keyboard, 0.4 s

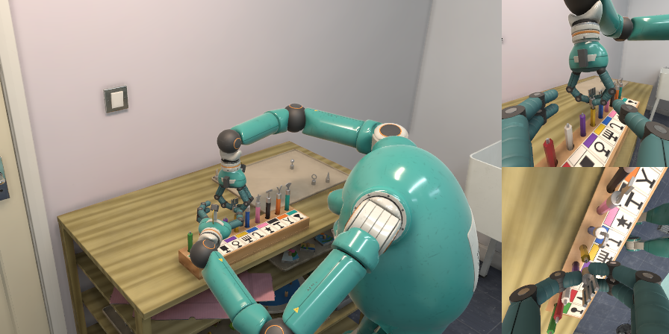R -31 847 1390, 8 100 -4, 92 -8 -39, 7, tips 0 -12 128, 12 12 130, -12 12 130. L -61 792 1297, 16 5 99, 98 7 -16, 79, tips 0 49 145, 12 -48 147, -12 -48 147. Base. Camera 977, 1 45 89, 100 -3 0

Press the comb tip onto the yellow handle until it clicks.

R> d4 f10 w9 i1 q4 j2 x7 L> a6 f5 w65
